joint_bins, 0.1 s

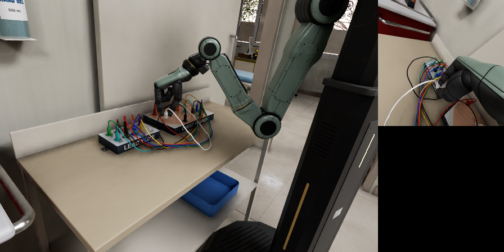R joints -58 6 136 1 -104 2, 300 395 142, -1 3 -100, 55 84 2, 0, tips 17 43 148, 22 68 151, 8 54 76, -13 52 68. Torso joints 608. Base. Camera -378 748 424, 76 -51 -40, -52 -85 9

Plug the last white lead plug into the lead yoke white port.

131 127 127 124 130 148 0 128 128 128 128 128 128 128 128 128 128 128 128 128 128 128 128
